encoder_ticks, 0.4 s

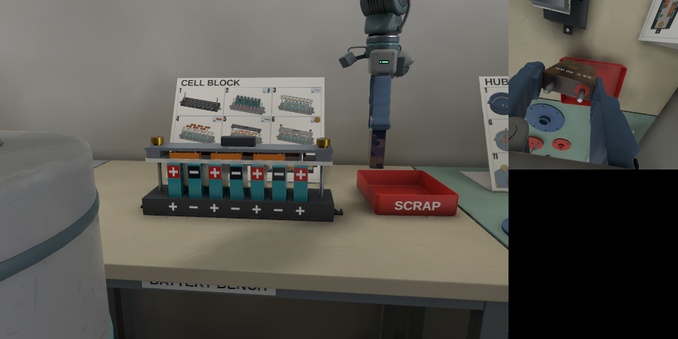R joints 55 68 40 0 71 54, 464 -630 972, 0 0 -100, 94 -33 0, 73. Torso joints 264. Base. Camera -311 -275 1079, 96 -11 -25, -12 -99 -1
2679,2823,2505,2049,2859,2661,73,264,0,0,2048

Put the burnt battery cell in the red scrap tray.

2699,2911,2353,2051,2927,2266,63,264,0,0,2048
